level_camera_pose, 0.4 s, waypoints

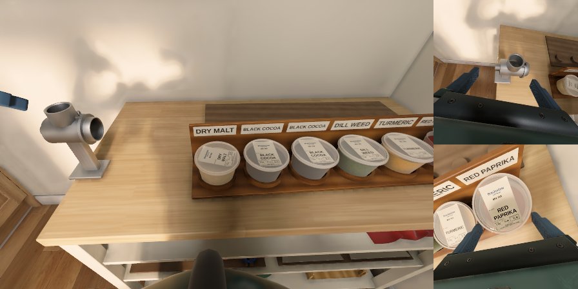R 652 320 351, 4 90 44, 100 0 -9, 105. L -395 157 291, 7 71 70, 99 0 -10, 110. Base. Head -2 41. Camera 1247, 0 66 75, 100 0 0
R663580338504590544600500491105 L401539323507571570599500490110 B500500500 E500500

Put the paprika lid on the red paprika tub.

R663584338504592540600499491096
